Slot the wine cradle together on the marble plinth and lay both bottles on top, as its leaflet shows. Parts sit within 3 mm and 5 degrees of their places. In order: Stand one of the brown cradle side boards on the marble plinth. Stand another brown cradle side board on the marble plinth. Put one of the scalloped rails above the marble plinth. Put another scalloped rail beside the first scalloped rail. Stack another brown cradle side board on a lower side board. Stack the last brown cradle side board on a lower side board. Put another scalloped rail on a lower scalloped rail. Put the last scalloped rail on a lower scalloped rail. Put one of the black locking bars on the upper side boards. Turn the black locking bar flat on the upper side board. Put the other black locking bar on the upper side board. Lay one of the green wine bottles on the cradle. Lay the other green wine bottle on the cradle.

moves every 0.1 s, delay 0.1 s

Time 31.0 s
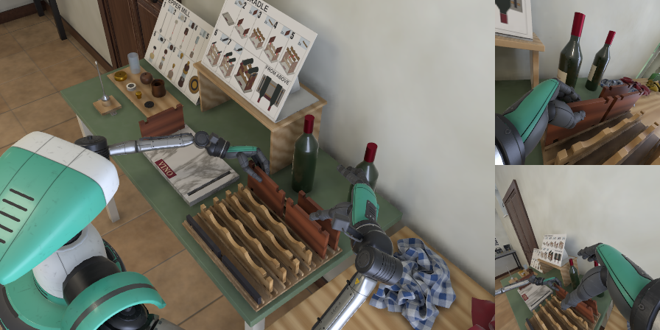C545 R537691422448553567554460574096t515488623i521606624m504606625r487607622l472604602e502738342 L508780517550558435415519452007t516464624i521440625m504444625r488448622l472445610e381755519

L490471501504490500500
L487479500504488500500
L485484499503487500500e478480507
L486487498502487500500e480500501
L487489499503487500500e483515496
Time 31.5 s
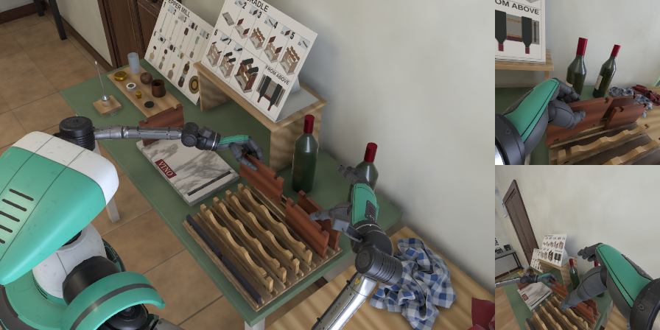C545 R537691422447553567554460574096t515488623i521606624m504606625r487607622l472604602e502738342 L503770517559561447423522440007t516464624i521440625m504444625r488448622l472445610e370742524

L485492500504486500500e484520494
L483492501505483500500
L482493501505481500500
L482493501506481499500
L482496500506481499500
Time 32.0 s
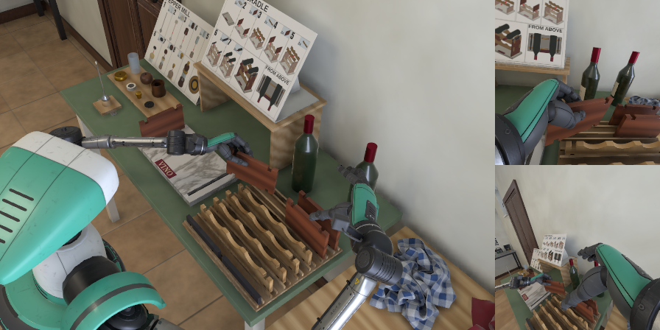C545 R537691422447553567554460574096t515488623i521606624m504606625r487607622l472604602e502738342 L495764518571564473445528422007t516464624i521440625m504444625r488448622l472445610e362750522

L482498500505481500500
L482499500505480500500
L482500500505480500500
L483501499506481500500e509510496
L483502499506481501500e512510496
